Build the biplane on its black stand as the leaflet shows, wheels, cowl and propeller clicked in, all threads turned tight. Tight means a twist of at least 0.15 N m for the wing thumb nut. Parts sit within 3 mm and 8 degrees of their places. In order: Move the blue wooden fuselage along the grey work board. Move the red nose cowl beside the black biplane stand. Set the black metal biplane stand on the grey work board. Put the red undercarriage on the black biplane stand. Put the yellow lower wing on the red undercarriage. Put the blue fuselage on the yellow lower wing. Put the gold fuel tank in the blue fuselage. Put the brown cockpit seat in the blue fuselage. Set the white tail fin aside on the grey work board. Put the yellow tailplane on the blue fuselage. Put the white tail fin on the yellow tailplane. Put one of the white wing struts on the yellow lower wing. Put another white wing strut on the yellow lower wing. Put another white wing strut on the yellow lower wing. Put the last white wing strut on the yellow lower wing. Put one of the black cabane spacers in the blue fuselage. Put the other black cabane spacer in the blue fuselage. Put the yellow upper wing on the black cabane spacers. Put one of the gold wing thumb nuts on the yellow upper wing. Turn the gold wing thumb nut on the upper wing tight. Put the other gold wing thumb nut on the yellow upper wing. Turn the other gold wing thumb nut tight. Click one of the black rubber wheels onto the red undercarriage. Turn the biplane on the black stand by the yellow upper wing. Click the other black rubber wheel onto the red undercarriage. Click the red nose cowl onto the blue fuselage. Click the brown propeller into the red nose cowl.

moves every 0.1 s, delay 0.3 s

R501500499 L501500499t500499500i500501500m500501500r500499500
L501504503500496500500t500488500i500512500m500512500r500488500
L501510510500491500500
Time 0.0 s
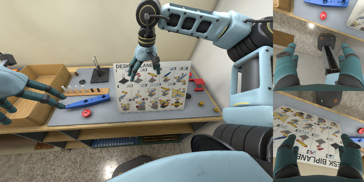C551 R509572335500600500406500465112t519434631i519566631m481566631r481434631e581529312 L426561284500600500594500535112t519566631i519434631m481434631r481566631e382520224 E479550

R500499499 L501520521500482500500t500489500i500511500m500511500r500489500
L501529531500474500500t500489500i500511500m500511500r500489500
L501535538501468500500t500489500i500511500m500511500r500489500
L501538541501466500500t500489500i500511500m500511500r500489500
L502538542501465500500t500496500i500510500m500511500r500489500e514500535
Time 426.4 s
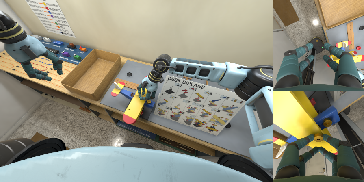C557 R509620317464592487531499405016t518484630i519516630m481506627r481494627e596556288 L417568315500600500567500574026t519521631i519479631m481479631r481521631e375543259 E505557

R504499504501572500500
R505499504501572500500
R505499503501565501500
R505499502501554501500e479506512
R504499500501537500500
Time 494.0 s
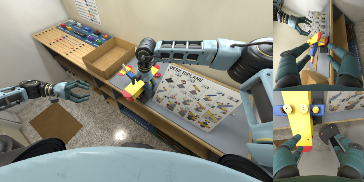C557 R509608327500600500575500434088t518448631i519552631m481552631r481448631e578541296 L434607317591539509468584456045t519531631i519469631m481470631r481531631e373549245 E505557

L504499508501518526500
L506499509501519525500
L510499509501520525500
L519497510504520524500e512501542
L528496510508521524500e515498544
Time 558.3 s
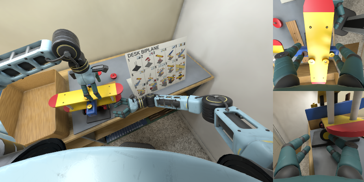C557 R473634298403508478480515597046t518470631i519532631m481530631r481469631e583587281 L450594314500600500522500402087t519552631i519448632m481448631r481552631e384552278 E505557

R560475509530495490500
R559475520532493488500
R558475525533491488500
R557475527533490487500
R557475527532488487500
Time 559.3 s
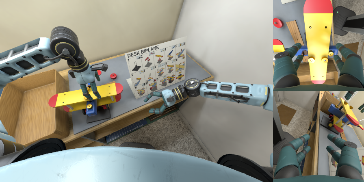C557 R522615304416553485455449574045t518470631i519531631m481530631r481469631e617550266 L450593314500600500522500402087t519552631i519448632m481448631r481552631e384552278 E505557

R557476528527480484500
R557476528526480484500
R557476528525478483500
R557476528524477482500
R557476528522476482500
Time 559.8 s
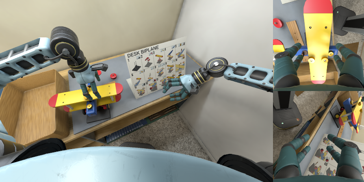C557 R548605317434575491427440533045t518470631i519531631m481530631r481469631e621543258 L450593314500600500522500402087t519552631i519448632m481448631r481552631e383552278 E505557

R557475528521476482500
R556476527519475481500
R556475527518474480500e495487506
R556476527516474479500e493485509
R556476527515474479500
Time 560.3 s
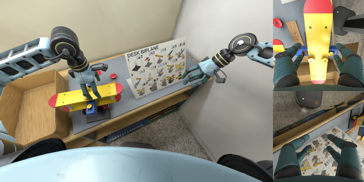C557 R573596329458591500410458485045t518470631i519531631m481530631r481469631e621539256 L450593314500600500522500402087t519552631i519448632m481448631r481552631e383552278 E505557

R551478524512476481500
R544480521510478483500
R533485516507483486500
R523489511505488489500
R513493506
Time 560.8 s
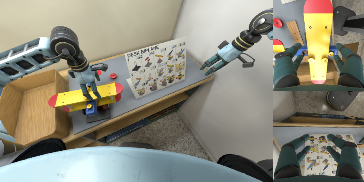C557 R597586340483598508416490446045t518470631i519531631m481530631r481469631e619534259 L450593314500600500522500402087t519552631i519448632m481448631r481552631e383552278 E505557

hold
hold
hold
hold
hold
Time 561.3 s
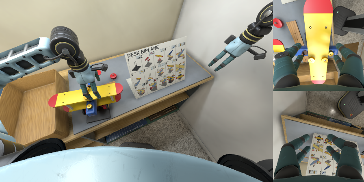C557 R603584343491599511422500438045t518470631i519531631m481530631r481469631e618533261 L450593314500600500522500402087t519552631i519448632m481448631r481552631e383552278 E505557

L499500499
R498499499 L498500499
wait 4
R500498498 L500498499
R500492498e499491501 L500492499e500491500
R500483498e499482501 L499483499e500483500
R499474499e498475502 L499475499e500476500
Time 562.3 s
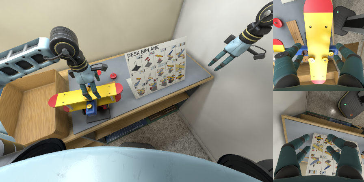C557 R603584343491599511422500438045t518470631i519531631m481530631r481469631e618533261 L450593314500600500522500402087t519552631i519448632m481448631r481552631e383552278 E505557

R499471499e498475502 L499471498e501476501
R499473499e499477502 L500474498e501477501
R500473499500499500500e499476502 L500474499e501476501
R500474499e499475502 L500475499e501475501
R500475499e499475502 L499475499e500475501
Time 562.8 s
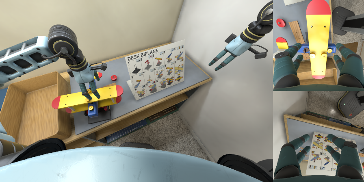C557 R603582343491599511422500438045t518470631i519531631m481530631r481469631e617532261 L449592314500600500522500402087t519552631i519448632m481448631r481552631e383551278 E505557

R499476498e499475501 L499475499e500476501
R499478498e499477501 L499478499e500478500
R499485498e500480501 L500485499e500481500
R499492499
hold
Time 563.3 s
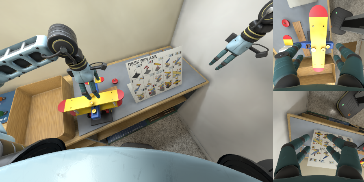C557 R603582343491599511422500437045t518470631i519531631m481530631r481469631e617531261 L449592314500600500522500402087t519552631i519448632m481448631r481552631e383550278 E505557

hold
R500499499
hold
hold
B500499502
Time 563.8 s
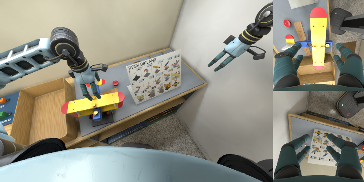C557 R603584343491599511422500437045t518470631i519531631m481530631r481469631e618533261 L450594314500600500522500402087t519552631i519448632m481448631r481552631e383552278 E505557

B500498507
B499496515
B499493523
B499491531
B499489539
B499487546
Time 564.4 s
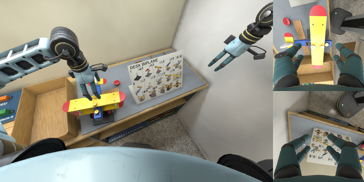C557 R603584343491599511422500437045t518470631i519531631m481530631r481469631e618533261 L450594314500600500522500402087t519552631i519448632m481448631r481552631e383552278 E505557

B499485552
B499483558
B499481564
B499480569
B499479573
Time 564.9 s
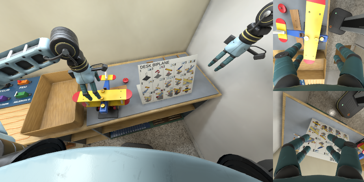C557 R603584343491599511422500437045t518470631i519531631m481530631r481469631e618533261 L450594314500600500522500402087t519552631i519448632m481448631r481552631e383552278 E505557

B499478577
B498477579
B498476581
B499476583
B499476583
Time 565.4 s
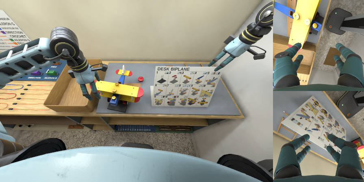C557 R603584343491599511422500437045t518470631i519531631m481530631r481469631e618533261 L450594314500600500522500402087t519552631i519448632m481448631r481552631e383552278 E505557

B499476583
B499476582
B499477580
B499478576
B499479573
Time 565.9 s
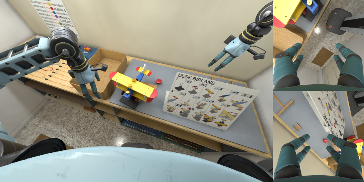C557 R603584343491599511422500437045t518470631i519531631m481530631r481469631e617533261 L450594314500600500522500402087t519552631i519448632m481448631r481552631e383552278 E505557

B499480569
B499481565
B499483559
B498485553
B498487546
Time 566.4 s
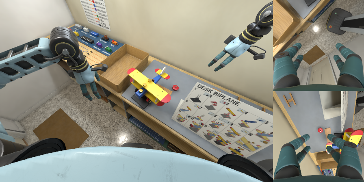C557 R603584343491599511422500437045t518470631i519531631m481530631r481469631e617533261 L450594314500600500522500402087t519552631i519448632m481448631r481552631e383552278 E505557

B499489539
B500491532
B500493524
B499495516
B499497508
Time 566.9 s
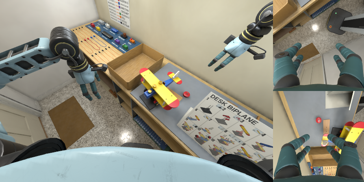C557 R603584343491599511422500437045t518470631i519531631m481530631r481469631e618533260 L450594314500600500522500402087t519552631i519448632m481448631r481552631e383552280 E505557

hold
hold
hold
hold
hold
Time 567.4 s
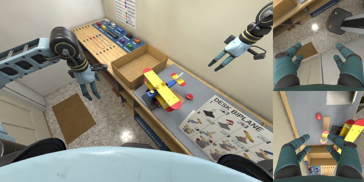C557 R603584343491599511422500437045t518470631i519531631m481530631r481469631e617533261 L450594314500600500522500402087t519552631i519448632m481448631r481552631e383552278 E505557

hold
R500501498t500502500i500499500m500499500r500502500
R499513499t500512500i500488500m500488500r500512500
R499528500r500512500
R498549501t500504499i500493499m500493499r500507499
R498565501t500515494i500477491m500477491r500523491
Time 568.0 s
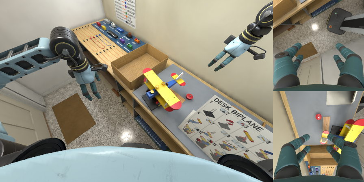C557 R603584343491599511422500437043t518471631i519530631m481530631r481470631e618533261 L450594314500600500522500402087t519552631i519448632m481448631r481552631e383552278 E505557

R498575501t500506498i500492497m500491497r500509497
R499579501t500514495i500481492m500481492r500519492
R499579501t500494503i500508504m500509504r500492504e492523518
R498578501
R498571500i500512505
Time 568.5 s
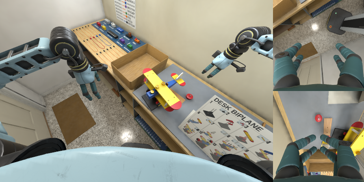C557 R602609344491599510423499437005t518488628i519510627m481509627r481491627e617541264 L450594314500600500522500402087t519552631i519448632m481448631r481552631e383552278 E505557

R498561500
R499546500
R499533499
R500518499r500499500
hold
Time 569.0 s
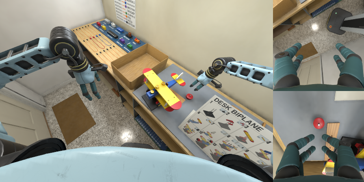C557 R602641345491599510423499437019t518482631i519517631m481517631r481483631e613552271 L450593314500600500522500402087t519552631i519448632m481448631r481552631e383551278 E505557

hold
hold
R500506497500499499500
R500514495
R500522495
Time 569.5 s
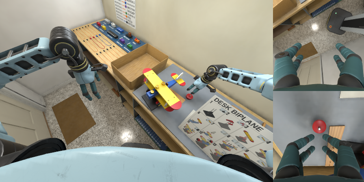C557 R602647345491599511422500437020t518482631i519518631m481518631r481482631e612554273 L450593314500600500522500402087t519552631i519448632m481448631r481552631e383552278 E505557

R500525496
R499523497
R499517498
R500509498
hold
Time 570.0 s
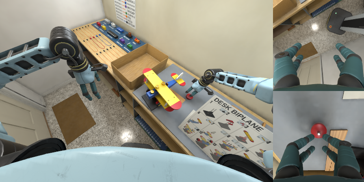C557 R602655344491599510423500436020t518482631i519518631m481518631r481482631e611557274 L450593314500600500522500402087t519552631i519448632m481448631r481552631e383552278 E505557

hold
Rt500505500i500495500m500495500r500505500
R499500499
Rr500505500
Rt500505500i500495500m500495500r500505500
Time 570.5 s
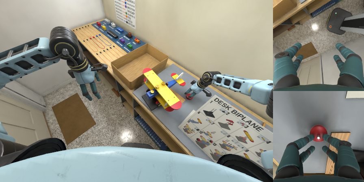C557 R602658344492599511423500436018t518483631i519517631m481517631r481483631e609560275 L450593314500600500522500402087t519552631i519448632m481448631r481552631e383552278 E505557

Ri500495500m500495500r500505500
Rt500502500m500495500r500505500
Rt500499500i500501500m500495500r500505500
Rm500495500r500505500
Rt500502499i500498499m500499499r500501499
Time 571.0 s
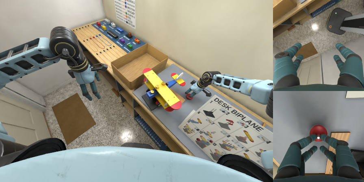C557 R602658344492599511423500436007t518488631i519512631m481510631r481490631e609560275 L450593314500600500522500402087t519552631i519448632m481448631r481552631e383552278 E505557

Rt500507497i500489496m500492496r500508496
Rt500513495i500481492m500484491r500516491
Rt500515493i500477488m500480488r500520488
Ri500478489m500481489
Rr500519489
Rt500510496i500485493m500488494r500513494
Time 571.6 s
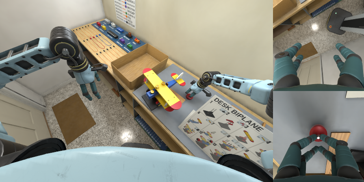C557 R602658344492599511423500436004t518489630i519510631m481506630r481495630e609560275 L450593314500600500522500402087t519552631i519448632m481448631r481552631e383552278 E505557

Rt500506498i500491496m500493497r500507497
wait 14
R500489499
R500480499
R500475499
R500478499
R499485499
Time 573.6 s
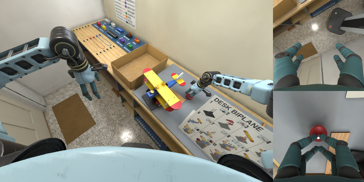C557 R602658344492599511423500436005t518489631i519511631m481506630r481494630e610560274 L450593314500600500522500402087t519552631i519448632m481448631r481552631e383552278 E505557

hold
hold
hold
hold
Lt500502500i500497500m500498500r500502500
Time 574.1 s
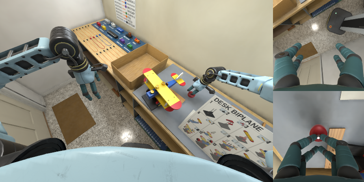C557 R602650344492599511423500436005t518489631i519511631m481506630r481494630e612555272 L450593314500600500522500402087t519552631i519448632m481448631r481552631e383552278 E505557

Lt500507500i500493500m500493500r500507500
Lt500511500i500489500m500489500r500511500
Lt500511500i500488500m500488500r500512500
R500499499 Lt500507500
hold
hold
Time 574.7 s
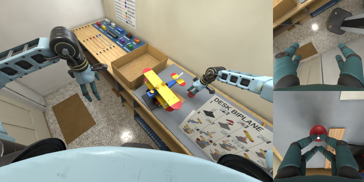C557 R602650344492599511423500436005t518489631i519511631m481506630r481494630e612555272 L450593314500600500522500402108t519563631i519438632m481438631r481562631e383552278 E505557

Rm500493497r500507497
R499497499m500494497r500506497 L500499499500499499500t500494500i500506500m500506500r500494500
R498486499500500501500m500493496r500507496 L503498500500496496500t500488500i500512500m500512500r500488500
R497471499500500502500e505485495 L506497502500492491500i500511499
R495450499499500504500 L512496504499486484500t500490499i500509499m500510499r500490499
R493435499499499505500t500507497i500489496m500491496r500509496 L517495505498481478500t500489499i500510499m500510499r500490499
R491425499499499506500t500509496i500487494m500489495r500511495 L523495507496478475500t500489500i500511500m500511500r500489500
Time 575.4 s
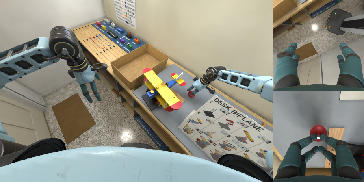C557 R602649344491599511423500436005t518489631i519511631m481506630r481494630e612555272 L450593314502600500523500403104t519559632i519439632m481439632r481561632e383551278 E505557

R491422499499499506500t500510496i500484493m500487494r500513494 L528496510495477474500t500487500i500511500m500512500r500488500
R491421500498500507500t500511495i500482491m500485492r500515492 L534498513493477474500t500494500i500512500m500512500r500488500
R491421500498500507500t500513494i500480490m500483491r500517491 L539499514491478474500t500495500i500504500m500505500r500495500
R490421500498500508500t500514494i500478489m500481490r500519490e498477498 L542500515489479473500t500497500i500505500m500505500r500495500
R487424500497499510500 L543501516488480473500t500496500i500504500m500504500r500496500
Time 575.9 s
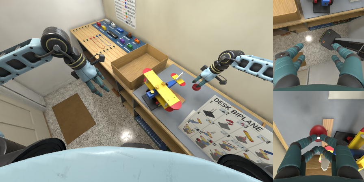C557 R599618344484598510424494436004t518490630i519510631m481506630r481494630e618543265 L461592318535594500549482415067t519540631i519457631m481457631r481543631e380553273 E505557

R476436501496499517500 L543501516486481473500t500489499i500516498m500516498r500484498
R464453502495498525500 L544501515485482473500t500496500i500506500m500506500r500494500
R456474503493498531500 L544501515484483473500t500503500i500498500m500498500r500502500
R453489504493498534500 L544501516483484473500
R452498504493499535500 L544501516481486473500t500504500e517524515
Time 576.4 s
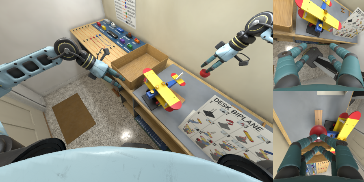C557 R591587345467594506426478436004t518490630i519510631m481505630r481495630e616536265 L480592325568573500558446439047t519531631i519469631m481469631r481530631e383559277 E505557

R451501504493499536500 L544501515480488473500i500498500r500503500
R450502503493499536500 L545502515479489473500
R451502503493499536500 L545502515479491473500m500499500
R455502503494499532500 L545502515478493473500
R462502503495499528500 L544502515478495473500
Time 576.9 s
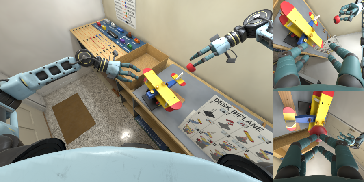C557 R572582346429571497446443438004t518490630i519510631m481505630r481495630e613541271 L498591331589545501543416467056t519536631i519464631m481465631r481535631e389567282 E505557

R471502501496499522500 L543502514477496473500
R480501500497500516500 L542502513477498473500
R488500499t500511495i500481490m500485491r500516491 L538502511477500473500
Rt500510496i500483492m500487493r500514493 L533502509478502473500
R498499498500500502500t500505498i500490496m500493497r500507497 L526502507480503476500
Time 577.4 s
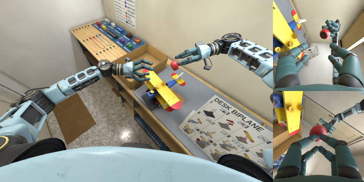C557 R553582348406532491479420443004t518490630i519510631m481505630r481495630e608553277 L518591338600507501507400502056t519536631i519464631m481464631r481536631e406585286 E505557

R499499499500500501500 L519501505482503479500
L513500503487503484500
Rt500506498 L508500501491503488500
L504500500
hold
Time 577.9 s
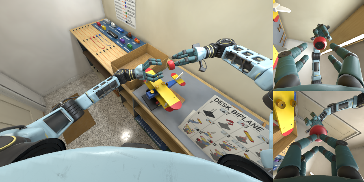C557 R550582348403524491485418445005t518489631i519510631m481506630r481494630e607555278 L532592343595468501470412537056t519536631i519464631m481464631r481536631e431601284 E505557

L499499499499500499500
hold
L499499499
hold
hold
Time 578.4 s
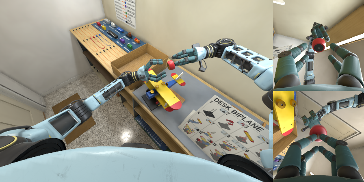C557 R550582348403524491485418445005t518489631i519510631m481506630r481494630e607555278 L534592343592460502463417543056t519536631i519464631m481464631r481536631e435602284 E505557

R498499498
R497499497
hold
hold
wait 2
L504496499
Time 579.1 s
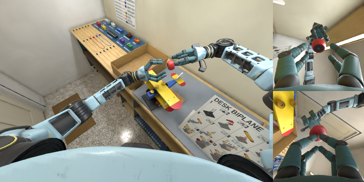C557 R550582348403524491485418445005t518489631i519510631m481506630r481494630e607555277 L534592344592460502463418543056t519536631i519464631m481464631r481536631e435602284 E505557

L510493499
L517491499
L519490499
L517491499
L512493499
L506496498
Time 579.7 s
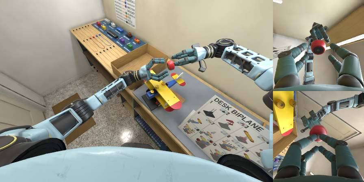C557 R550582348403524491485418445005t518489631i519510631m481506630r481494630e607555277 L538589344592460502463418543056t519536631i519464631m481464631r481536631e438601285 E505557

hold
hold
L499499499
hold
Lt500494500i500506500m500506500r500494500
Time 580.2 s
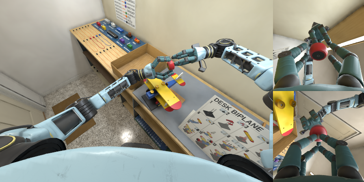C557 R550582348403524491485418445005t518489631i519510631m481506630r481494630e607555277 L543588344592460502463417543056t519536631i519464631m481464631r481536631e441600286 E505557

Lt500488500i500512500m500512500r500488500
Lt500488500i500512500m500512500r500488500
Lt500488500i500512500m500512500r500488500
Lt500498500i500505499m500505499r500495499
L499499499t500486495i500524491m500525491r500476491
Lt500476489i500538480m500539480r500462480
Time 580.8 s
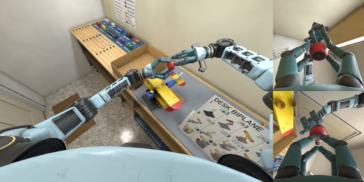C557 R550582348403524491485418445005t518489631i519510631m481506630r481494630e607555277 L543587344592460502463417543035t519525631i519474631m481474631r481526631e441600286 E505557

Li500536481m500537481r500463481
Li500535482
Lt499479491
hold
hold
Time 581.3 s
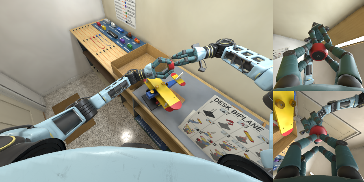C557 R550582348403524491485418445005t518489631i519510631m481506630r481494630e607555277 L543587344592460502463417543029t519522630i519477631m481476631r481523630e441600286 E505557

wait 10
L497499498
hold
hold
Rt500507498i500488495m500491496r500509496
Rt500509496i500486493m500489494r500511494 Lt499476489i500539478m500540477r500460478
Rt500510496i500484492m500487493r500513493 Lt499473487i500543473m500544472r500457473
Rt500506498i500490496m500493497r500507497 Lt499474488i501541475m501542475r501459475
Rt500502499i500497499m500498499r500502499 Lt499472486i500545471m500545470r500455471
Rt500499500i500501500m500501500r500499500 Lt499470485i500546469m500547468r500454469
Rt500497500i500503500m500503500r500497500 Lt499475488i501541476m501542475r501459476
Rt500495500i500505500m500505500r500495500 Lt499480492i501535482m501536482r501465482
Rt500492500i500507499m500509500r500490500 Li501535482r501465482
Rt500495500i500504500m500508501 Li501535482m501536481r501465482
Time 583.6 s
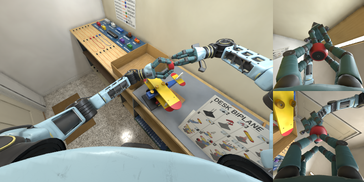C557 R550582348403524491485418445008t518488631i519512631m481507630r481493630e607555277 L543587344592460502463417543028t519521630i519477630m481477631r481523630e440600286 E505557

Rt500498500m500506501
hold
Rm500502500
hold
hold
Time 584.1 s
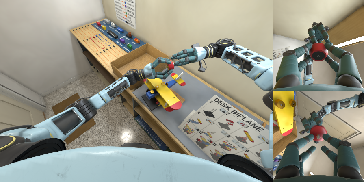C557 R550582348403524491485418445020t518482631i519518631m481517631r481483631e607555277 L542587344592460502463417543029t519522630i519477631m481477631r481523630e440600286 E505557

R511496500t500488500i500512500m500512500r500487501e497496503 L494497496497500501500
R523492501500500498500t500476500i500524500m500524500r500476501 L489495493493500502500
R524486499500500489500t500467500i500534500m500534500r500466500 L482492488487500503500
R515481496500501479500t500471500i500531500m500531500r500469500 L476491485483500504500
R500480492500501470500i500520499r500479499 L473490482481500504500
R487481490501502467500 L471489481480499503500
R478486489501502465500 L472489481480499502500
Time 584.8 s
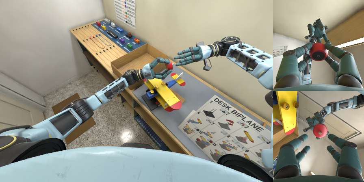C557 R556580349404527491482418445062t518460632i519538632m481537632r481463632e607553277 L540586342593463505465420549029t519522630i519477631m481477631r481523630e434601284 E505557

R476493490501502465500 L472491482480498501500
R476509490501502465500 L474498482480498500500
R476526490502503466500 L474507482480498500500
R476545490502503466500e480479513 L474524482480497499500
R476559490502503466500 L474541483480497498500i501535482m501536481r501465482
